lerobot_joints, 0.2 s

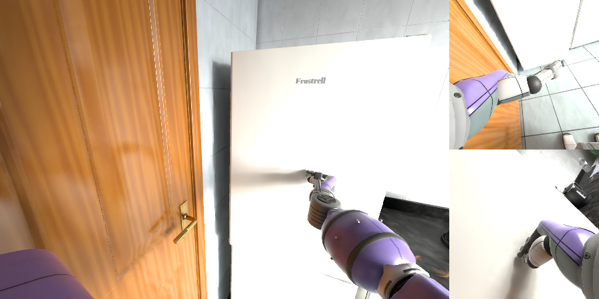R joints 78 -9 -66 34 150 32 -3, 749 101 1206, 72 69 -5, 69 -72 -1, 0, tips 9 44 121, 21 43 123, 6 44 68, -10 41 60. L joints -19 14 -3 73 17 -20 22, 169 250 605, -12 -25 -96, -92 -33 20, 74, tips 111 -40 63, 24 -127 113, 4 -131 118, -15 -128 113. Torso joints 540. Base. Head 32 17. Camera 82 49 1481, 81 50 -29, 52 -85 0
{"right_j1.pos": 78.2, "right_j2.pos": -8.6, "right_j3.pos": -65.7, "right_j4.pos": 33.8, "right_j5.pos": 150.4, "right_j6.pos": 31.7, "right_j7.pos": -3.3, "right_grip.pos": 0, "right_thumb_x.pos": 9.0, "right_thumb_y.pos": 44.0, "right_thumb_z.pos": 121.0, "right_index_x.pos": 20.9, "right_index_y.pos": 43.2, "right_index_z.pos": 123.1, "right_middle_x.pos": 6.2, "right_middle_y.pos": 44.0, "right_middle_z.pos": 68.2, "right_ring_x.pos": -10.4, "right_ring_y.pos": 40.8, "right_ring_z.pos": 60.4, "left_j1.pos": -18.8, "left_j2.pos": 13.7, "left_j3.pos": -3.1, "left_j4.pos": 73.3, "left_j5.pos": 16.6, "left_j6.pos": -19.7, "left_j7.pos": 21.9, "left_grip.pos": 77, "left_thumb_x.pos": 111.1, "left_thumb_y.pos": -40.0, "left_thumb_z.pos": 63.5, "left_index_x.pos": 23.9, "left_index_y.pos": -126.8, "left_index_z.pos": 113.1, "left_middle_x.pos": 4.0, "left_middle_y.pos": -131.3, "left_middle_z.pos": 118.4, "left_ring_x.pos": -14.7, "left_ring_y.pos": -127.7, "left_ring_z.pos": 112.6, "t1.pos": 540.1, "forward.pos": 0.0, "left.pos": 0.0, "turn_left.pos": 0.0, "pan.pos": 31.5, "tilt.pos": 17.1}

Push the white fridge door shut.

{"right_j1.pos": 80.6, "right_j2.pos": -11.1, "right_j3.pos": -68.8, "right_j4.pos": 27.1, "right_j5.pos": 149.6, "right_j6.pos": 29.1, "right_j7.pos": 1.7, "right_grip.pos": 0, "right_thumb_x.pos": 11.5, "right_thumb_y.pos": 41.6, "right_thumb_z.pos": 122.6, "right_index_x.pos": 22.1, "right_index_y.pos": 49.9, "right_index_z.pos": 124.4, "right_middle_x.pos": 6.1, "right_middle_y.pos": 43.5, "right_middle_z.pos": 68.3, "right_ring_x.pos": -10.4, "right_ring_y.pos": 41.0, "right_ring_z.pos": 60.7, "left_j1.pos": -18.7, "left_j2.pos": 13.8, "left_j3.pos": -3.1, "left_j4.pos": 73.5, "left_j5.pos": 16.7, "left_j6.pos": -19.8, "left_j7.pos": 22.0, "left_grip.pos": 77, "left_thumb_x.pos": 111.1, "left_thumb_y.pos": -40.0, "left_thumb_z.pos": 63.5, "left_index_x.pos": 24.0, "left_index_y.pos": -126.2, "left_index_z.pos": 113.2, "left_middle_x.pos": 4.1, "left_middle_y.pos": -131.2, "left_middle_z.pos": 118.4, "left_ring_x.pos": -14.7, "left_ring_y.pos": -127.5, "left_ring_z.pos": 112.9, "t1.pos": 539.3, "forward.pos": 0.2, "left.pos": 0.1, "turn_left.pos": 0.0, "pan.pos": 31.5, "tilt.pos": 17.1}
